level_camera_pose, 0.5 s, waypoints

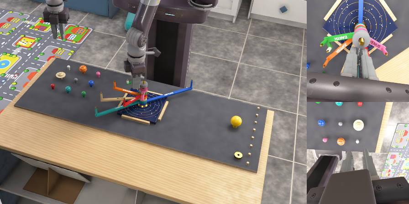R -358 931 1446, 0 100 0, -100 0 7, 22. L -25 1017 1241, 0 100 0, 29 0 -96, 11. Base. Camera 1156, 3 67 75, 100 -5 0
R410733612500600500400500507022 L494754560500600500529500404011 B500500500

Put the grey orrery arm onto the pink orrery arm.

R410733612500600501400500507022 L494758560500600500529500404000
